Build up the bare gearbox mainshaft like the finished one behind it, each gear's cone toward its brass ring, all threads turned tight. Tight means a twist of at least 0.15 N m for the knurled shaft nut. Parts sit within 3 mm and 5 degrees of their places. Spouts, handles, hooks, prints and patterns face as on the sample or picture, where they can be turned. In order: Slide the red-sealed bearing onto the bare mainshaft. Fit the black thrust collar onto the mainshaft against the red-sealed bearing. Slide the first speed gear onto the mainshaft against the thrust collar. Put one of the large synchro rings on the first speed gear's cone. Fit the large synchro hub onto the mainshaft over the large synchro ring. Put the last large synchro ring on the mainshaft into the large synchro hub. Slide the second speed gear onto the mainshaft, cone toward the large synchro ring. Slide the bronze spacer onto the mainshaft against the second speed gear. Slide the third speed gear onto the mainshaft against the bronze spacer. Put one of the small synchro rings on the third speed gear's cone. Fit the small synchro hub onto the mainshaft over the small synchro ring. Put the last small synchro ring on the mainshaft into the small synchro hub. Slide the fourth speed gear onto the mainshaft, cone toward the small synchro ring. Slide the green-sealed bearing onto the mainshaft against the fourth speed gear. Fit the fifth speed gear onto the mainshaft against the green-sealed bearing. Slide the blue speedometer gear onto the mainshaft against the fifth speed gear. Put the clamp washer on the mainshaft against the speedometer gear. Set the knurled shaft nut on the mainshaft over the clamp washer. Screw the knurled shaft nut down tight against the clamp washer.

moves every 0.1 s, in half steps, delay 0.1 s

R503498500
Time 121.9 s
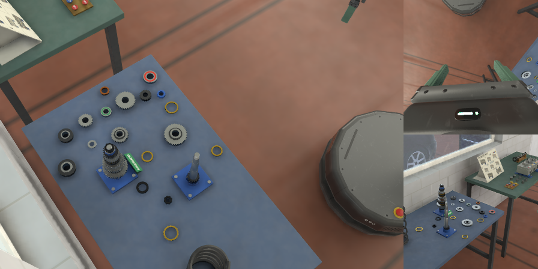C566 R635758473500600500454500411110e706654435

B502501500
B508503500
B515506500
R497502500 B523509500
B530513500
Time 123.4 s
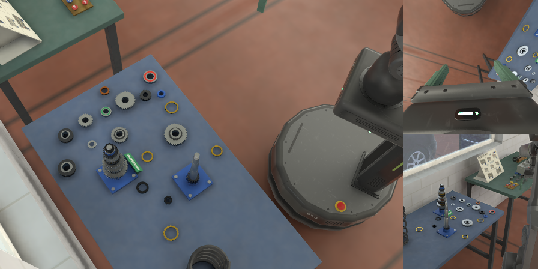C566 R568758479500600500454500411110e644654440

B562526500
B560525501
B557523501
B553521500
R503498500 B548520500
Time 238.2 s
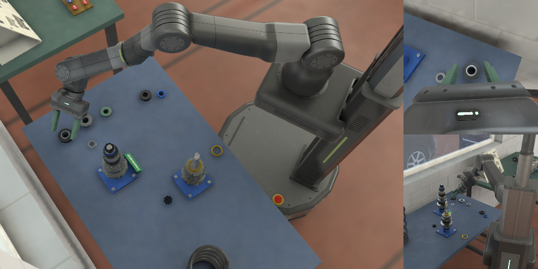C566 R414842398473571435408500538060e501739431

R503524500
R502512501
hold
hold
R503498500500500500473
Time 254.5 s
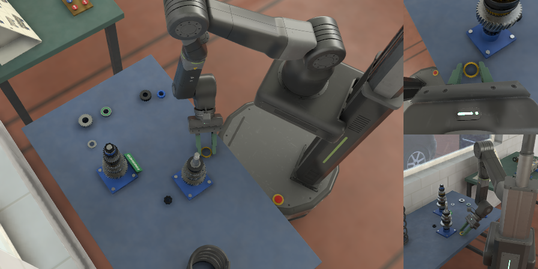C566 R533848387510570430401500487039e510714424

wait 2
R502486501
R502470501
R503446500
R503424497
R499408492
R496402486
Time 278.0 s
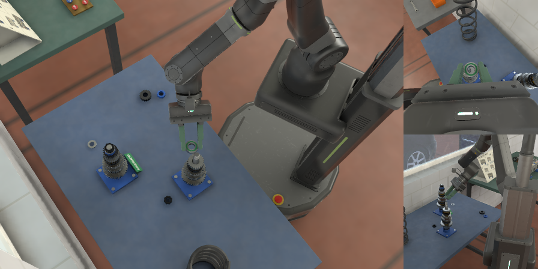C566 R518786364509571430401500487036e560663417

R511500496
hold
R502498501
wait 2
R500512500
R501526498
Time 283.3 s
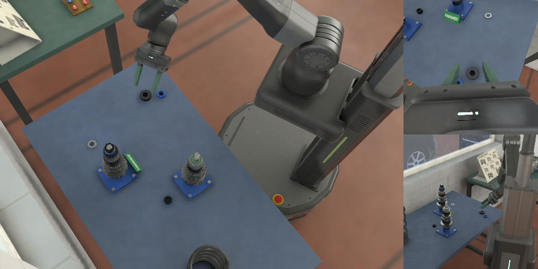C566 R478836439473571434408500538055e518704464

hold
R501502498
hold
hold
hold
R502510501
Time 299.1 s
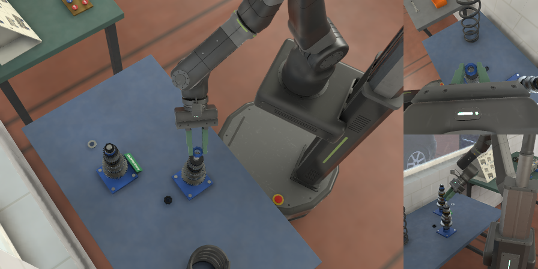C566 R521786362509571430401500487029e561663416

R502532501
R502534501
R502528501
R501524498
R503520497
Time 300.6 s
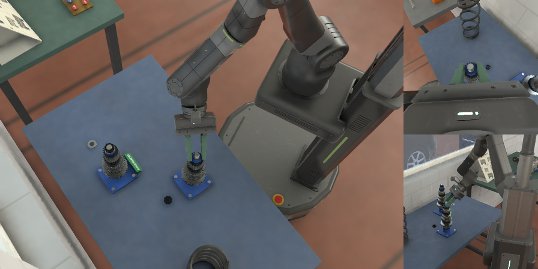C566 R521797362509570430401500487029e552669413

hold
hold
hold
hold
R500496503
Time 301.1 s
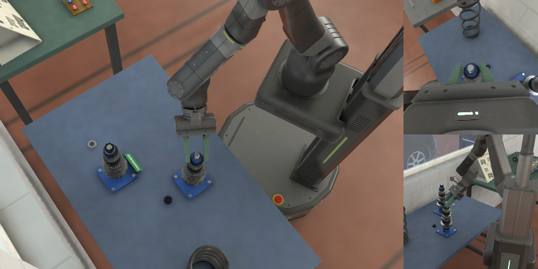C566 R521797361509571430401500487041e552669412

R500492513
R498486524
R493478543
R485472560
R465482559
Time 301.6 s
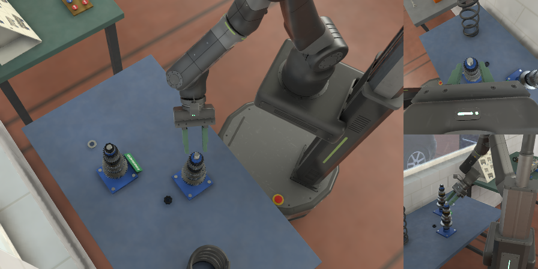C566 R520793369509571430401500487041e554667416

R444500547
R427518533
R417528523
R412534519
R411534518
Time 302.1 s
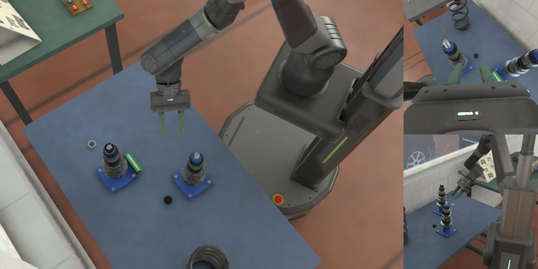C566 R501796379510571430401500487041e544672422

R411534518
R412532519
R412532519
R412532519
R412534519
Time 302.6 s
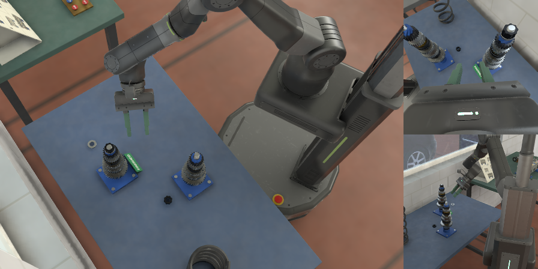C566 R476806384510571430401501487041e527687424

R412532519
R414532518
R414534518
R414538518
R419544517
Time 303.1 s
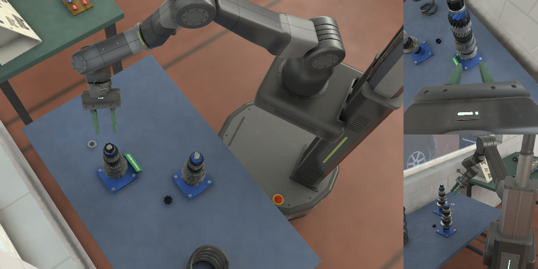C566 R451816389510571430401501487041e513706427

R436560512
R454574509
R475574505
R492564504
R502544501
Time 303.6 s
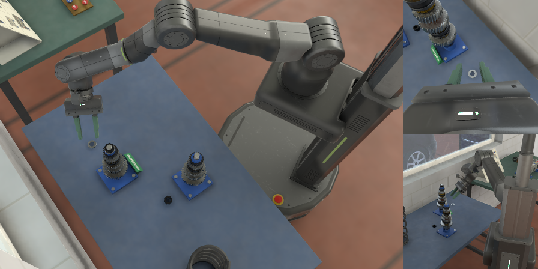C566 R437834392510571430401501487041e503730428

R503526500
R503510500
hold
hold
R502498501
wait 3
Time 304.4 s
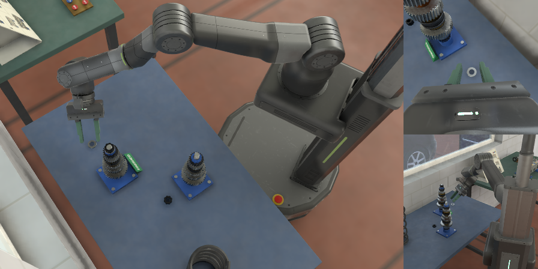C566 R437840392509571430401500487041e502735428

hold
hold
R503496500
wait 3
R502510501
R503522500
R503532500
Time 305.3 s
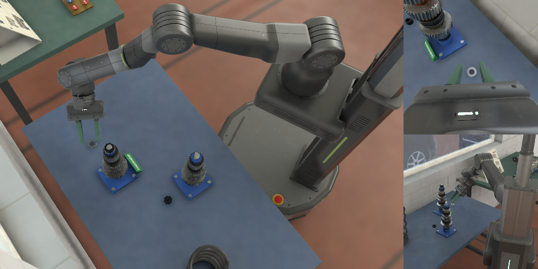C566 R437841392509571430401500487041e502736428

R503534500
R502526501
R502512501
R502502501
hold
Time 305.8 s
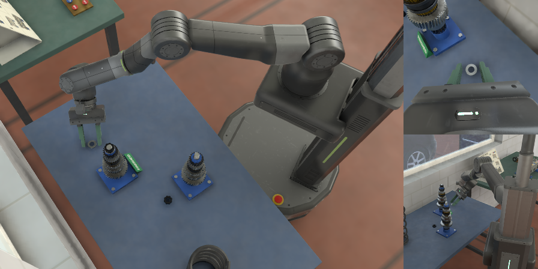C566 R437848392509571430401500487041e501742428

R502498501500500500472
hold
hold
R503498500
hold
hold
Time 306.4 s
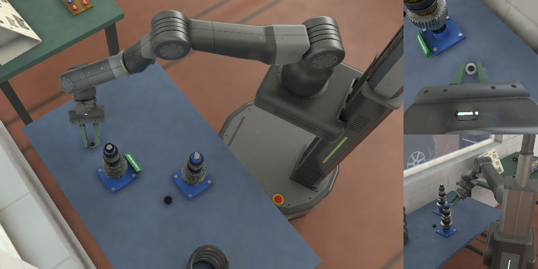C566 R437848392509571430401500487027e501742428

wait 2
R502484501
R503468500
R510442500
R521422499
R543414501
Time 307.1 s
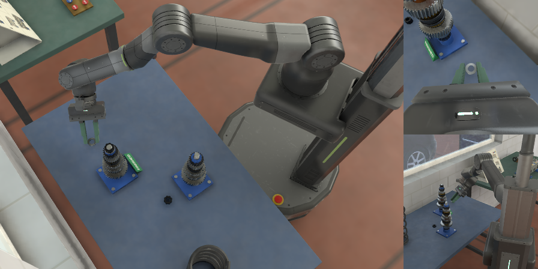C566 R438839392509571430401500487027e502736428

R567422500
R581432499
R587440494
R590442490
R590442488
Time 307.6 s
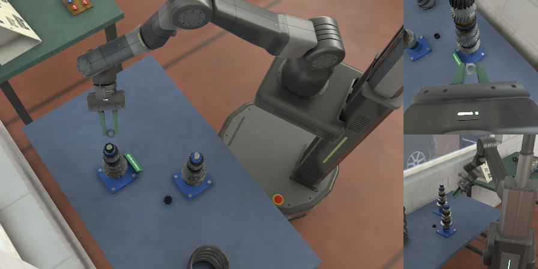C566 R458820391509571430401500488027e512708428

R588440481
R587440475
R584442470
R582442466
R580442462
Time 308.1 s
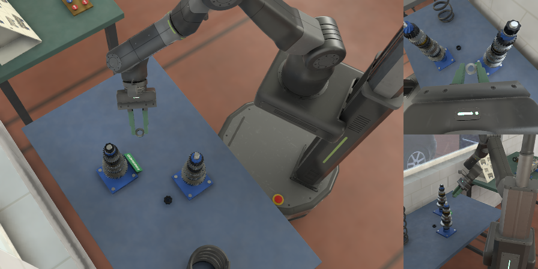C566 R481804384509571430401500487027e528686425

R578442458
R575442452
R574444449
R578454448
R583466451
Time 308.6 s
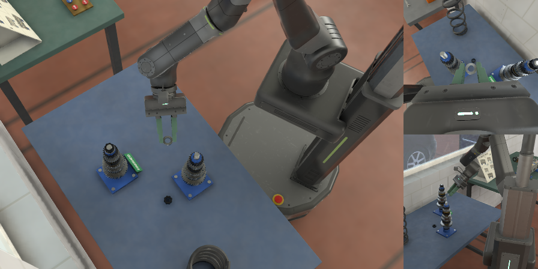C566 R502789371509571430401500487027e547670420

R580482462
R571496473
R549502483
R530502491
hold
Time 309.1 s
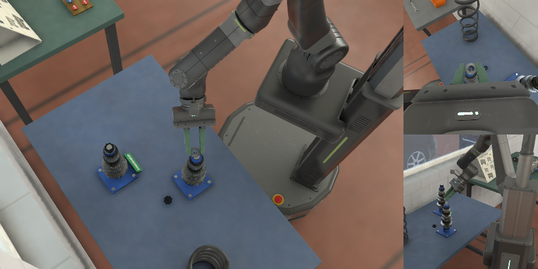C566 R521786362509571430401500487027e561663416

R504500501
hold
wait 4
R500500500
hold
hold
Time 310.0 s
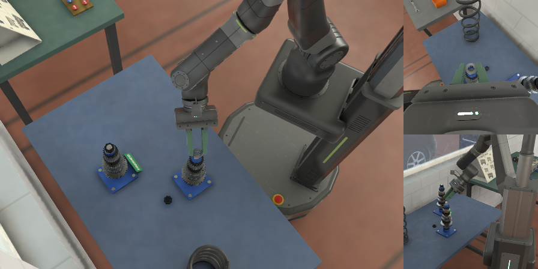C566 R521787362509571430401500487027e561663416

hold
R502506504
R502514504
R500516503
R500514503
R502512501
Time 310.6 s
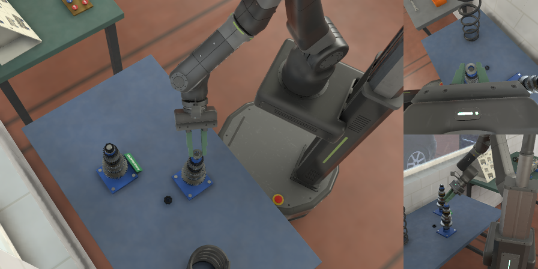C566 R521789362509571430401500487027e558664415

R502514501
R502512501
R502510501
R502508501
R502508501
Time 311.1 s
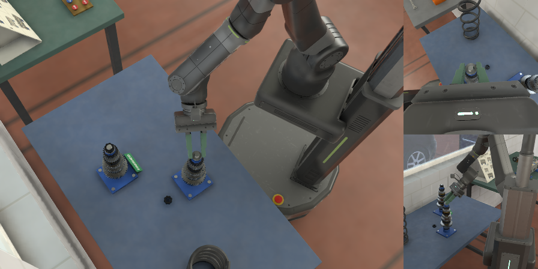C566 R521793363509571430401500487027e555666414

R502506501
R502504501
hold
hold
R502500501500500500512
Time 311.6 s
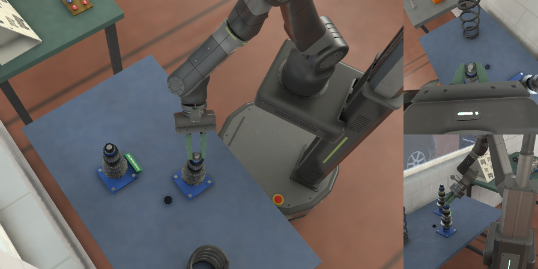C566 R521795363509571430401500487027e554667414

R503498503
R501494511
R498486524
R494476542
R490470554502502501500
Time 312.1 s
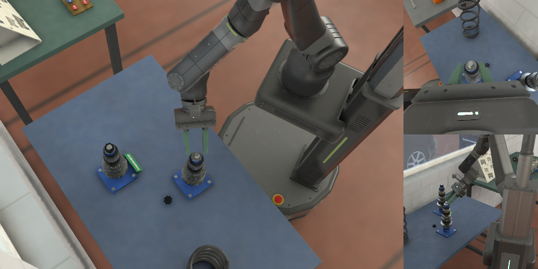C566 R520792368509571430401500487039e555665417

R480478543507504501500
R470492525514508501500
R459506500523512503500
R454518484529514503500
R453522472530516501500
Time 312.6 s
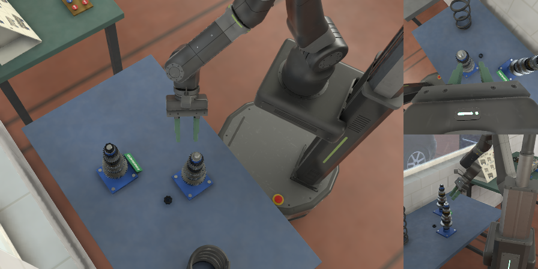C566 R512790373503580440400500494039e559663419

R458522469531518500500
R465522467531518500500
R471522463530518498500
R477520461530518498500
R484520459530518498500
